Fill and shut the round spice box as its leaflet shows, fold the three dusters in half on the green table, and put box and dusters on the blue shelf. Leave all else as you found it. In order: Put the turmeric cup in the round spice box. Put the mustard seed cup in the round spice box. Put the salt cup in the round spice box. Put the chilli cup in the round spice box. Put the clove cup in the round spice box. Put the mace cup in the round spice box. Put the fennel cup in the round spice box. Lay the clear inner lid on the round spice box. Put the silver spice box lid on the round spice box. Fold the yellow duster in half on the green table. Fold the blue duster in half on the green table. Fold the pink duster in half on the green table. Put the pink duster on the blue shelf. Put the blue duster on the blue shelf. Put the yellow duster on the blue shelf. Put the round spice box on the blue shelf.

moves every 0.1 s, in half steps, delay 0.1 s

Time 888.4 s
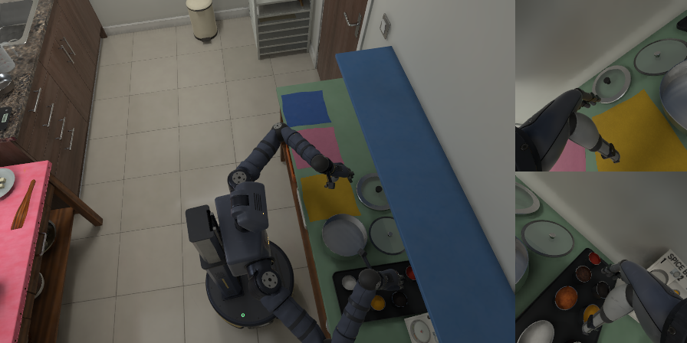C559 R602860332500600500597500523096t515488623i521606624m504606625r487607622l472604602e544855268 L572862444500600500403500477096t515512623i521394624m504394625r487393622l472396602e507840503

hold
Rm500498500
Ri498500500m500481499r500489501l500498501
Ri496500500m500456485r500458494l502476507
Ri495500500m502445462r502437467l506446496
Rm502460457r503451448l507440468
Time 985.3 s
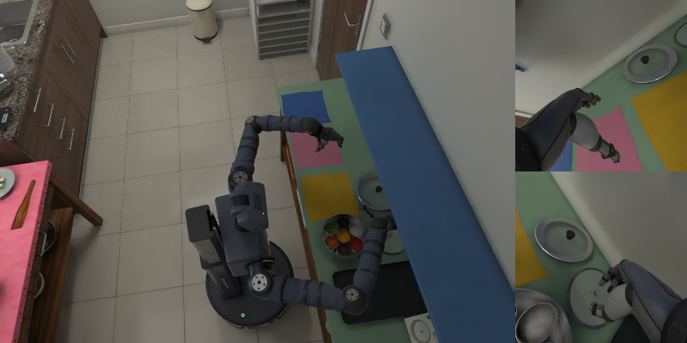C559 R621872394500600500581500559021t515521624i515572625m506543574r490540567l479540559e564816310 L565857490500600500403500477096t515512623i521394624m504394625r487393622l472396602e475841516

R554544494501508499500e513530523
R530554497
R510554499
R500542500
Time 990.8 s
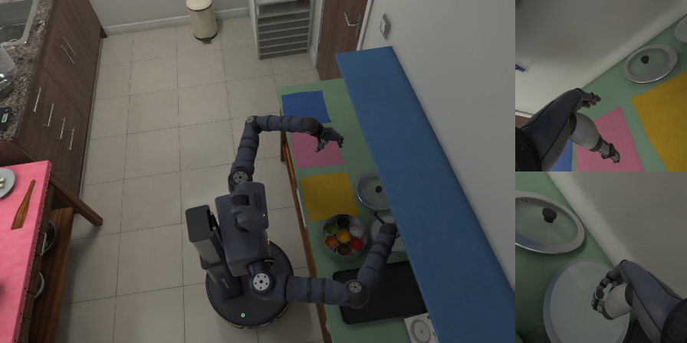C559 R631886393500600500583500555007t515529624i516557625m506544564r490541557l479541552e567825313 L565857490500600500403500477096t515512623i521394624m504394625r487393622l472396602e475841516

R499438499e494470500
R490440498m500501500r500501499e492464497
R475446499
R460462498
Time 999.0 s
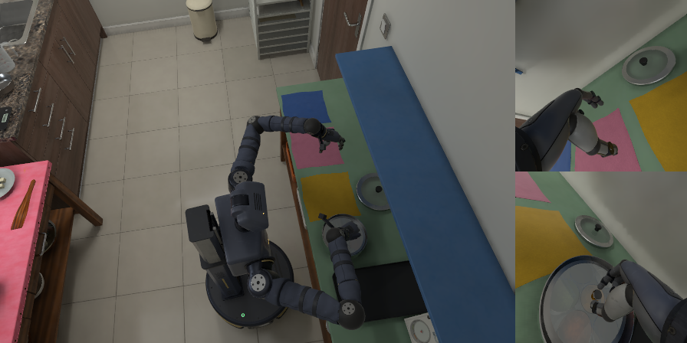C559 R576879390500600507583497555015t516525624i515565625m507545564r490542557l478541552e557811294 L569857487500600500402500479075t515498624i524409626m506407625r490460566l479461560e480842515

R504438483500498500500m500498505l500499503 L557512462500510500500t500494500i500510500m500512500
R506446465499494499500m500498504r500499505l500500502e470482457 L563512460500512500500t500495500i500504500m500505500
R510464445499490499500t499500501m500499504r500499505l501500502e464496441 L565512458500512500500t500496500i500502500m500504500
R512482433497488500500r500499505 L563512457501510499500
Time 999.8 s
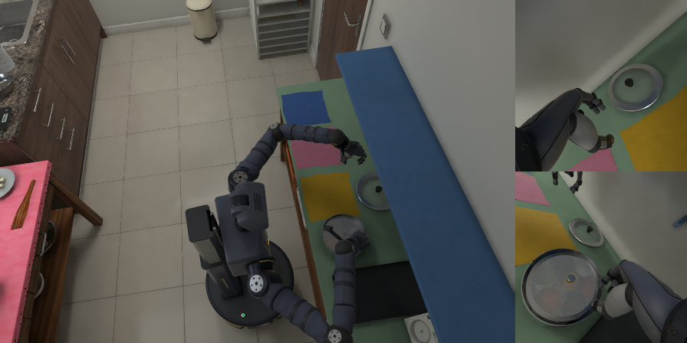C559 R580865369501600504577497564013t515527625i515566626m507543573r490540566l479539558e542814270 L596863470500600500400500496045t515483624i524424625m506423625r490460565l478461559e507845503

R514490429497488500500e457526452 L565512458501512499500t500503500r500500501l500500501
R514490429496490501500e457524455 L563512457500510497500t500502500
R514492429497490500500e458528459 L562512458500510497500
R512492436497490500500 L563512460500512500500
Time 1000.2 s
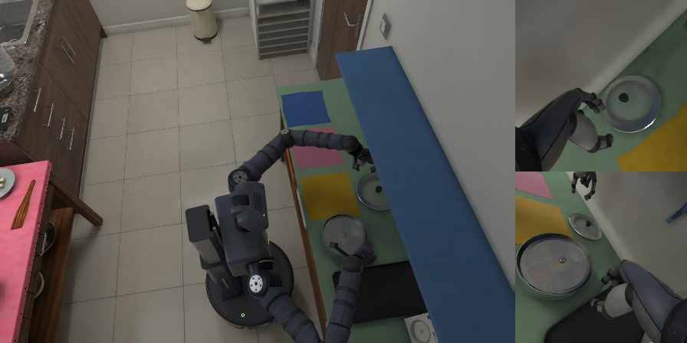C559 R583863353500600502571498570013t515527625i515566626m507543574r490540566l478539559e532820260 L609866461500600500400500504049t515485624i524422625m507421625r490460566l478461560e518845493

R510492445497492500500 L565514458500512500500
R508494458497494500500 L559526461500508497500
R507496469497494500500 L551540467
R504498483 L535550479
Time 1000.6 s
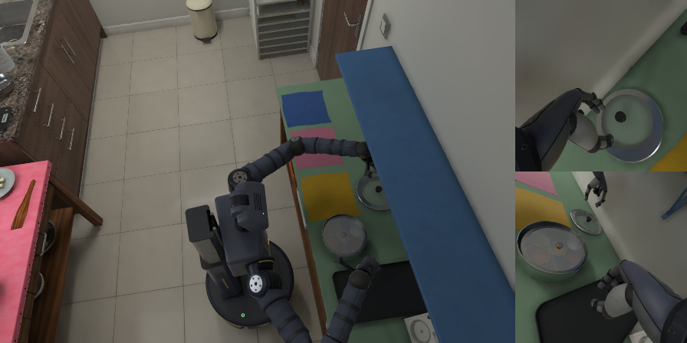C559 R585862342501600501567499574013t515527625i515566626m507543574r490540566l478539559e527824256 L623870452500600500401500511049t515485624i524422625m507421625r490460566l478461560e528845482

L518552490e508518488
L506544497e500514500
R499498501 L500532500500500500500
L499520501
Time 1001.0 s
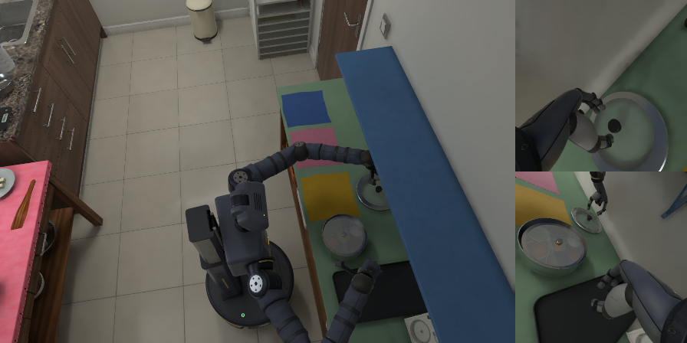C559 R586862341500600500566499575013t515527625i515566626m507543574r490540566l478539559e527825255 L627880450500600500401500511049t515485624i524422625m507421625r490460566l478461560e529849480

hold
hold
hold
L500502500
L500508500
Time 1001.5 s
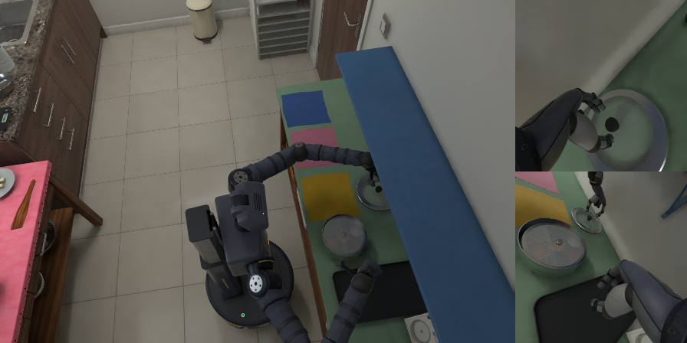C559 R586862341500600500566499575013t515527625i515566626m507543574r490540566l478539559e527825255 L626882450500600500401500511049t515485624i524422625m507421625r490460566l478461560e529849480

L500512500
L500512500
L500510500
L500510500
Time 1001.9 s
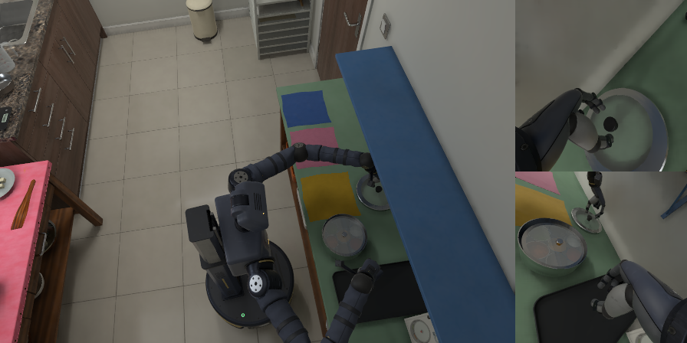C559 R586862341500600500566499575013t515527625i515566626m507543574r490540566l478539559e527825255 L627885450500600500401500511049t515485624i524422625m507421625r490460566l478461560e528851480

L500510500
L500512500
L500512500
L497512500
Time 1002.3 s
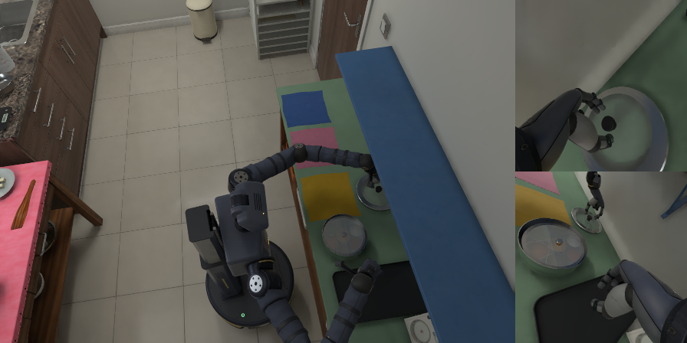C559 R586862341500600500566499575013t515527625i515566626m507543574r490540566l478539559e527825255 L627887450500600500401500511049t515485624i524422625m507421625r490460566l478461560e528852480

L499510499
L500510500
L500512500
L500512500
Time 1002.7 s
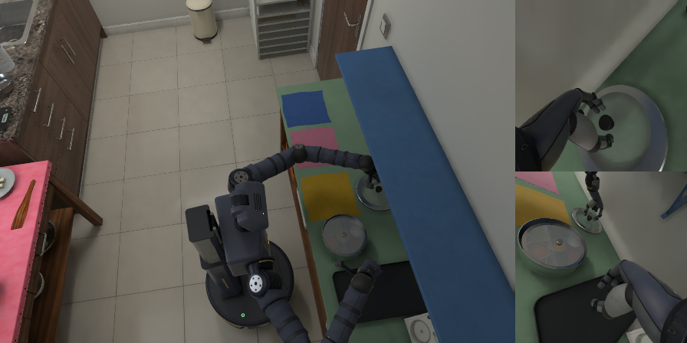C559 R586862341500600500566499575013t515527625i515566626m507543574r490540566l478539559e527825255 L626890450500600500401500511049t515485624i524422625m507421625r490460566l478461560e528853480

L500510500
L500510500
L499508501
hold
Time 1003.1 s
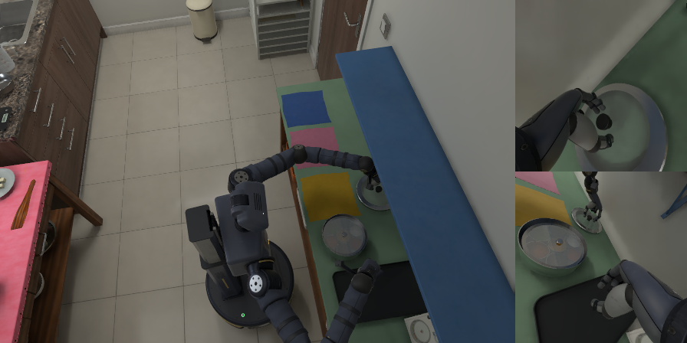C559 R586862341500600500566499575013t515527625i515566626m507543574r490540566l478539559e527825255 L626892450500600500401500511049t515485624i524422625m507421625r490460566l478461560e528854480

L500502500
hold
hold
Lt500495500i500505500m500505500
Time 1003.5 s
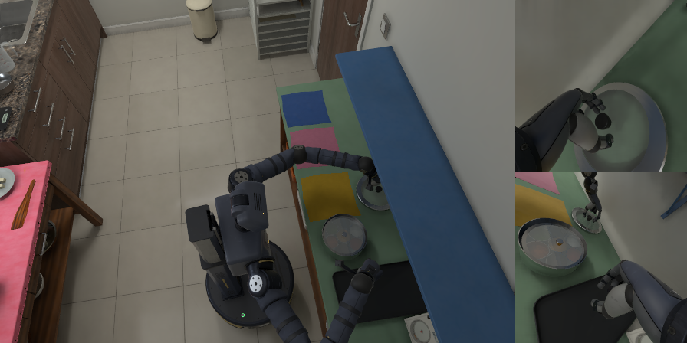C559 R586862341500600500566499575013t515527625i515566626m507543574r490540566l478539559e527825255 L626892450500600500401500511049t515485624i524422625m507421625r490460566l478461560e528854480

hold
Lt500495500i500505500m500505500
Lt500496500i500505500m500505500
Lt500496500i500505500m500505500
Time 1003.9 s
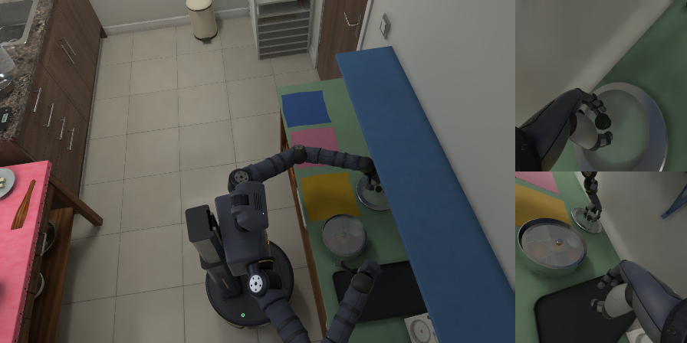C559 R586862341500600500566499575013t515527625i515566626m507543574r490540566l478539559e527825255 L626892450500600500401500511037t515480624i524428625m507427625r490460566l478461560e528854480

Lt500496500i500505500m500505500
Lt500496500i500505500m500505500
Lt500496500i500505500m500505500
Lt500496500i500505500m500505500
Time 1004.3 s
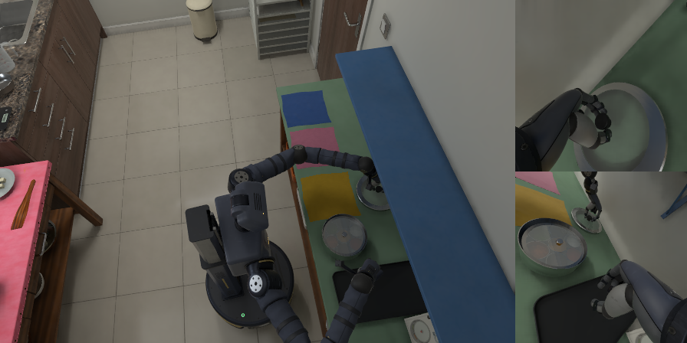C559 R586862341500600500566499575013t515527625i515566626m507543574r490540566l478539559e527825255 L626892450500600500401500511026t515475624i524434626m507434625r490460566l478461560e528854480

Lt500499500i500506500m500505500
Lt500501500i500506500m500505500
Li500501500m500505500
Lm500505500
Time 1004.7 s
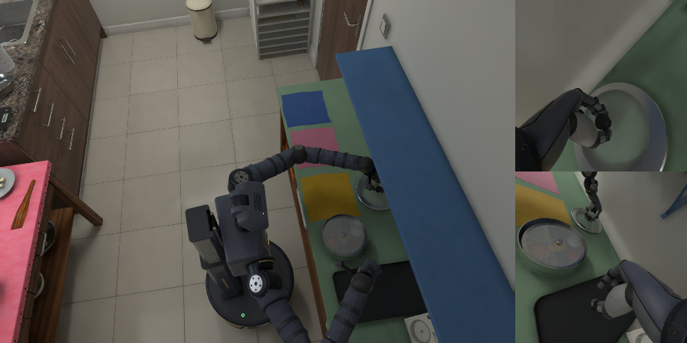C559 R586862341500600500566499575013t515527625i515566626m507543574r490540566l478539559e527825255 L627892450500600500401500511022t515476625i524438626m507440625r490460566l478461560e528854480

Lm500503500
Lt501488498i499508498m499504498r500500499l501500499
Lt502479495i498513496m499507496r500500497l501500497
Lt502479494m499509495
Lt501479494i498512496r500500497l501500497
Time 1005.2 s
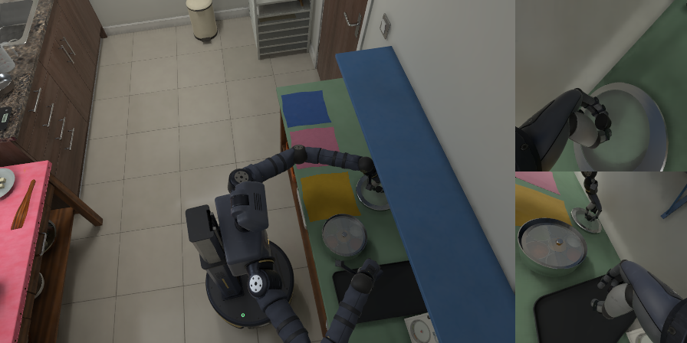C559 R586862341500600500566499575013t515527625i515566626m507543574r490540566l478539559e527825255 L626892450500600500401500511017t515474624i524440626m506442625r490460564l479461558e528854480

Lt501479494i498513496m500509496r500500497l501500497
Lr500500497
Lt502477493m499510496r500500497l500500498
L499494499t502472490i497515494m499512494r500500497l500500498
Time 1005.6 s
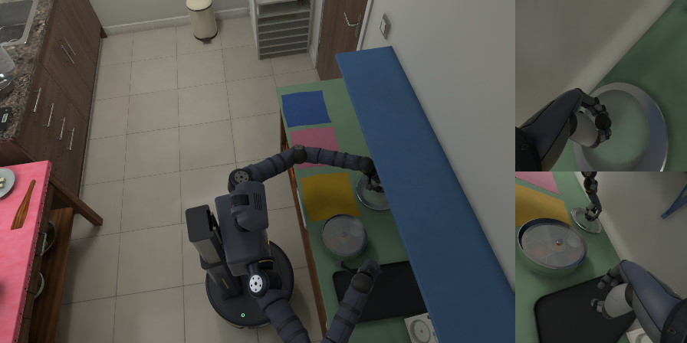C559 R586862341500600500566499575013t515527625i515566626m507543574r490540566l478539559e527825255 L627892450500600500401500511017t515474624i525441626m507442625r490460561l479461555e528854480

L500488500t502471490i496516494l500499498
L500478500r500499498
L500468500l500499499
L500456500l500499499
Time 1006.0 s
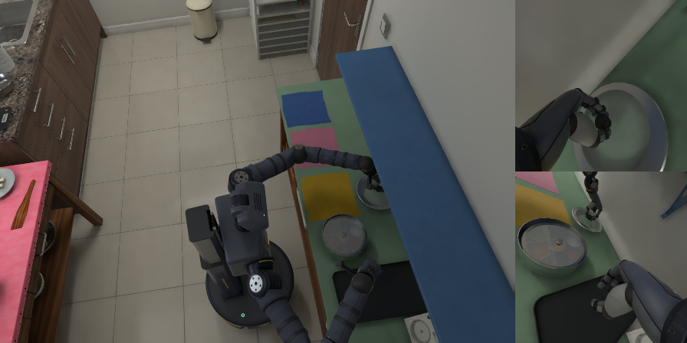C559 R586862341500600500566500575013t515527625i515566626m507543574r490540566l478539559e527825255 L626889450500600500401500511016t515473624i524440626m507442625r490460558l479460552e528853480

L500448500r499499499
L499442499
L499436499500502500500
L493434493500504500500r500499499l500499499
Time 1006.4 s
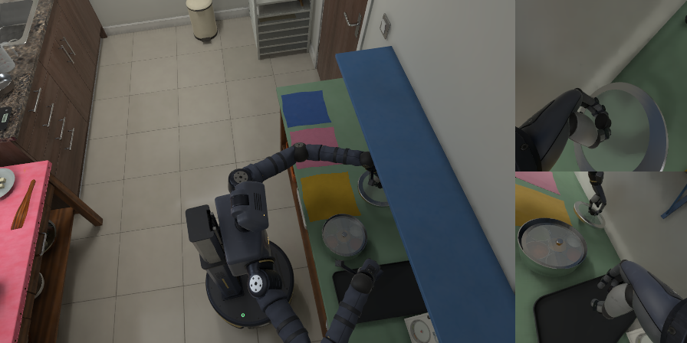C559 R586862341500600500566500575013t515527625i515566626m507543574r490540566l478539559e527825255 L626878450500600500401500512016t515473624i524440626m507442625r490459557l479459552e529847480

L485438484500506500500e500468503
L476452470500506500500e495478507
L465472458500506500500e494490511
L459488451500506500500e491500514
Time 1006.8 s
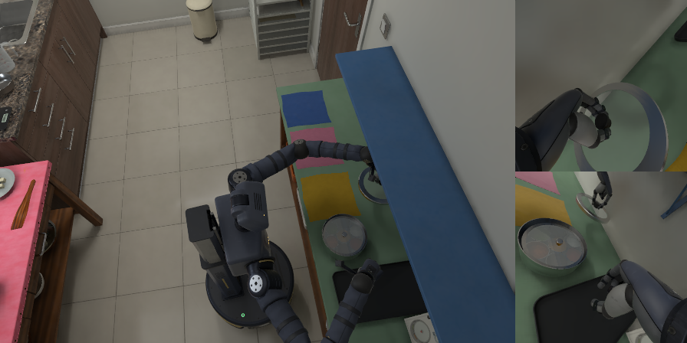C559 R586862341500600500566499575013t515527625i515566626m507543574r490540566l478539559e527824255 L623867445500600500401500516016t515473624i524440626m507442625r490458556l478458551e529843481

L457496449500506500500
L456498448499506501500
L456500448499506501500
L456500448500508500500
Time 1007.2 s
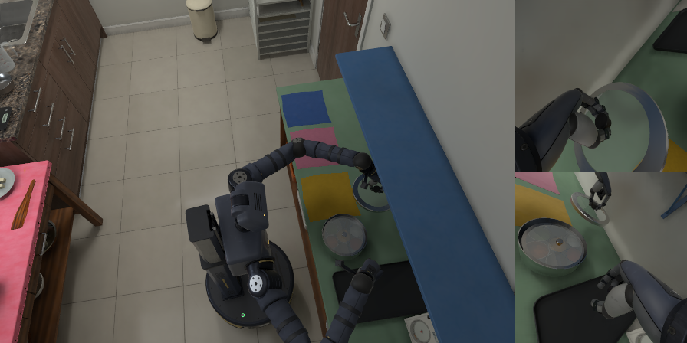C559 R586862341500600500566500575013t515527625i515566626m507543574r490540566l478539559e527825255 L613866434500600500402500520016t515473624i524440626m507442625r490458556l478458551e527844483

L456500448501508501500
L458498447499506501500
L458498447499506501500
L458498447500506500500
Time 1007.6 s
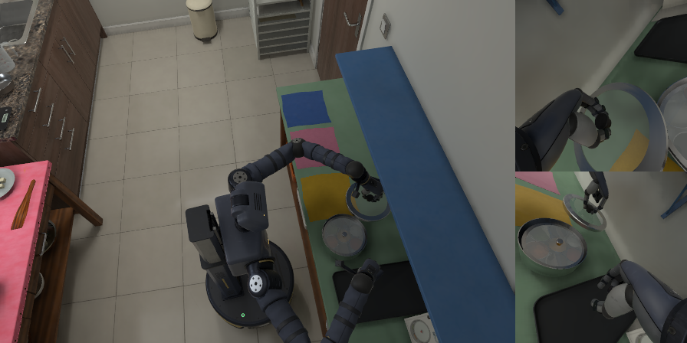C559 R586862341500600500566500575013t515527625i515566626m507543574r490540566l478539559e527825255 L604866423500600500403500525016t515473624i524440626m507442625r490458556l478458551e527845483

L456498448500508500500e505498493
L456500448500508500500e506494492
L457500449500506500500
L457498449500506503500
